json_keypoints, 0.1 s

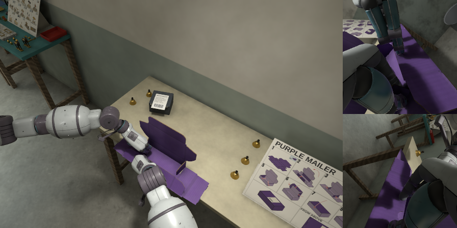R 583 39 855, 58 1 -82, 0 100 1, 28, tips 21 25 153, 21 93 155, 9 54 93. L 646 137 824, 39 -8 -92, -3 99 -10, 0, tips 21 -48 152, 25 -66 155, 9 -56 79. Base. Camera 224 -346 1809, 52 41 -75, 64 -76 3
{"right": {"points": [513.8, 37.4, 953.3, 583.4, 14.4, 855.2, 583.2, 62.6, 855.7], "thumb": [21.3, 24.9, 153.3], "index": [21.5, 92.9, 154.9], "middle": [8.8, 54.1, 93.2]}, "left": {"points": [598.9, 146.4, 933.6, 645.8, 147.2, 822.6, 646.4, 127.3, 824.6], "thumb": [20.8, -47.7, 152.1], "index": [24.7, -66.1, 155.3], "middle": [8.6, -56.1, 79.1]}, "base": [0.0, 0.0, 0.000]}

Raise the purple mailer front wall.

{"right": {"points": [518.1, 37.3, 951.4, 587.4, 14.0, 853.2, 587.6, 61.7, 853.7], "thumb": [21.3, 25.8, 152.8], "index": [20.5, 91.9, 153.9], "middle": [8.7, 54.1, 93.3]}, "left": {"points": [600.5, 145.3, 914.2, 645.6, 145.3, 802.5, 646.1, 125.4, 804.5], "thumb": [24.0, -67.9, 145.1], "index": [29.0, -41.9, 144.6], "middle": [8.7, -55.5, 78.8]}, "base": [-0.1, 0.0, 0.000]}
